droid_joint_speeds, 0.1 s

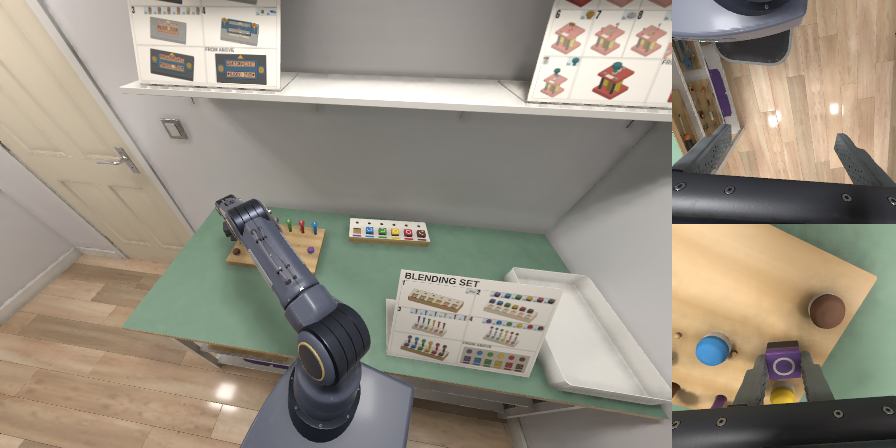R joints 22 70 -20 38 -2 56 22, 621 -512 849, 9 -11 -99, 75 66 -1, 33. L joints -7 -8 7 127 -20 67 23, 279 209 1109, 0 0 -100, 0 100 0, 110. Torso joints 590. Base. Head -67 46. Camera 4 -75 1606, 27 -64 -72, -92 -39 0

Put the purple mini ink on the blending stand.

[-0.08, -0.25, -0.04, 0.17, 0.00, 0.10, 0.07, 0.80, 0.00, -0.01, 0.00, 0.01, 0.00, 0.00, 0.00, 0.00, 0.001, 0.000, 0.000, 0.00, 0.00, 0.00]
